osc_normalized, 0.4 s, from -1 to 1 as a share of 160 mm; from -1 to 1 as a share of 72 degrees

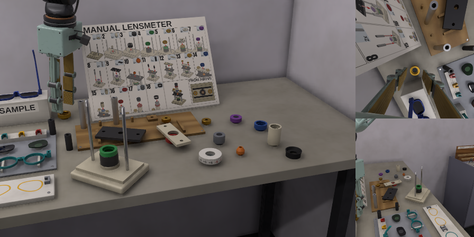R 730 684 59, -6 9 -99, -84 -54 0, 57. Base. Camera 194 -435 547, 61 67 -42, 74 -67 -1

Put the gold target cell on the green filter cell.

[0.000, -0.003, -0.013, -0.002, 0.001, 0.003, 0.35, 0.000, 0.000, 0.000]
